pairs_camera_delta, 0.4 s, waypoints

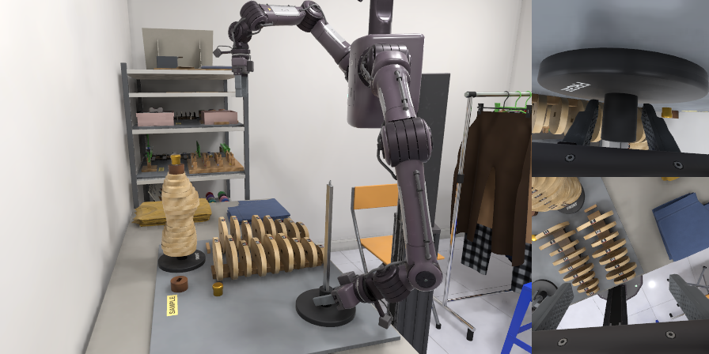R -89 -303 1307, 1 97 23, 10 -23 97, 110. L 158 321 963, -63 37 68, -68 16 -71, 49. Base. Camera 580, 0 -97 -23

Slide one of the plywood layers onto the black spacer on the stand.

R: position x=+0 y=+0 z=+0 | L: position x=+133 y=-10 z=-47 | base forward=+0 left=+0 turn_left=+0.0
